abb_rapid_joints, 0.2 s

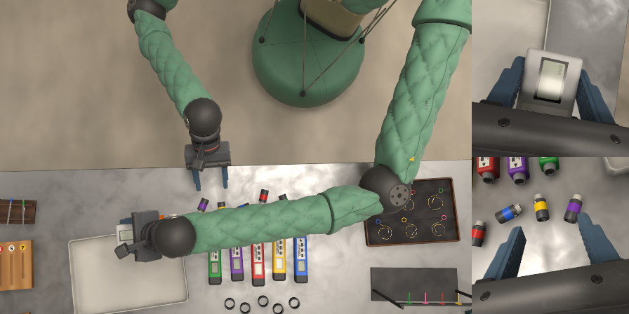R joints 49 22 -47 112 -141 80 22, 805 50 891, 55 45 -70, 64 -77 0, 60. L joints 75 21 -66 74 -105 60 -2, 1026 -49 939, 41 -55 -73, -77 -64 4, 55. Torso joints 564. Camera 818 132 1918, -10 -7 -99, -56 83 0
T_ROB_R: MoveAbsJ [48.6,22.5,-46.9,112.1,-140.6,80.0,21.6], vmax, fine, tool0;
T_ROB_R: g_MoveTo 59.8;
T_ROB_L: MoveAbsJ [75.3,20.8,-66.0,73.9,-105.3,60.0,-2.1], vmax, fine, tool0;
T_ROB_L: g_MoveTo 54.7;
Set_torso [563.8];

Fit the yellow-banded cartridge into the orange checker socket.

T_ROB_R: MoveAbsJ [48.4,20.3,-47.7,110.1,-141.5,79.5,20.5], vmax, fine, tool0;
T_ROB_L: MoveAbsJ [74.8,21.6,-63.8,72.5,-101.9,58.1,-8.7], vmax, fine, tool0;
T_ROB_L: g_MoveTo 36.0;
